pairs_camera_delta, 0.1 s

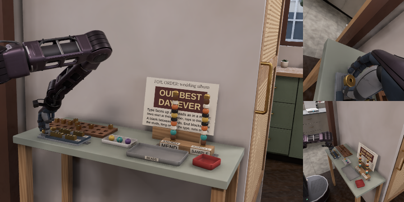R -424 113 1398, -5 98 21, -59 -20 78, 27, tips 13 20 104, 20 59 106, 5 59 105, -8 34 56, -18 33 50. Base. Camera 462, 5 -98 -21

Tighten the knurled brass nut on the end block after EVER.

position x=+0 y=+0 z=+0 rotation rx=-0.1 ry=+1.6 rz=+0.4 grip=-2 thumb thumb_x=+0 thumb_y=+2 thumb_z=+0 index index_x=+0 index_y=-3 index_z=+0 middle middle_x=+0 middle_y=-2 middle_z=+0 little little_x=+0 little_y=+0 little_z=+0 | base forward=+0 left=+0 turn_left=+0.0
